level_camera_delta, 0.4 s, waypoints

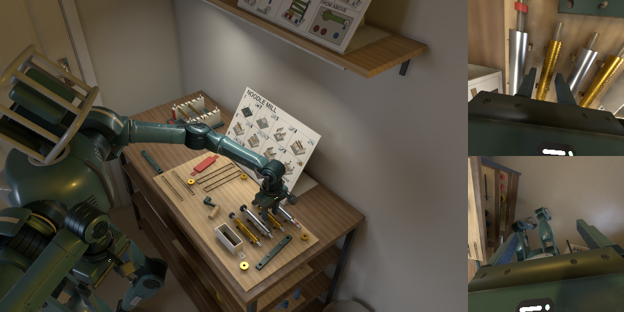R -271 740 431, -1 100 0, -39 0 -92, 110. L 123 1015 855, 0 100 0, -80 0 -60, 36. Base. Camera 1854, 0 65 76, 100 0 0

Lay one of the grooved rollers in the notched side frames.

R500500500 L500500500500502499465 B500500500
